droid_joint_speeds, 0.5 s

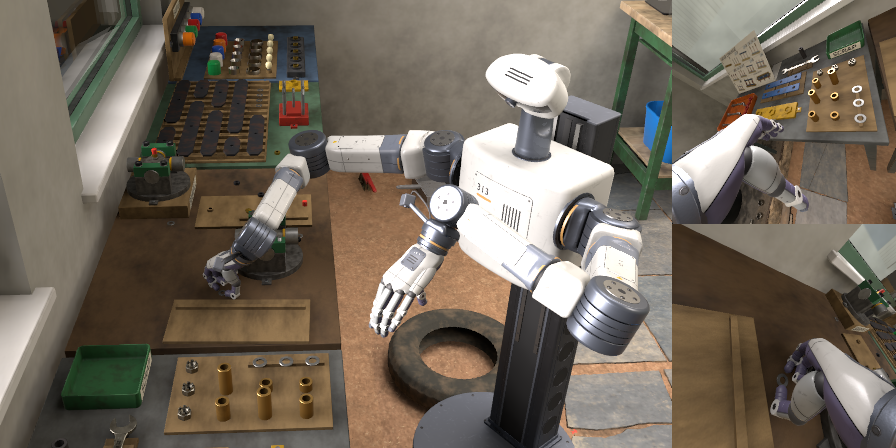R joints 74 59 -87 93 47 -93 112, 566 -439 -4, 0 0 -100, 26 -97 0, 11, tips 17 29 107, 17 66 108, 6 43 74, -10 41 66, -21 39 60. L joints 102 35 -80 123 70 -97 85, 475 73 220, 0 0 -100, -100 0 0, 96, tips 15 12 123, 21 -106 124, 4 -106 125, -13 -107 122, -28 -104 102. Torso joints 600. Base. Camera 1245 862 1085, -53 -67 -52, -79 61 1

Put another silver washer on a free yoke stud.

[0.00, 0.00, 0.00, 0.00, 0.00, 0.00, 0.00, 0.98, 0.000, 0.006, 0.000, 0.002, -0.017, -0.001, 0.000, 0.000, 0.000, 0.000, 0.000, 0.000, 0.000, 0.000, 0.000, 0.00, 0.00, 0.00, 0.00, 0.00, 0.00, 0.00, 0.00, 0.000, 0.000, 0.000, 0.000, 0.000, 0.000, 0.000, 0.000, 0.000, 0.000, 0.000, 0.000, 0.000, 0.000, 0.000, 0.000, 0.000, 0.000, 0.000]
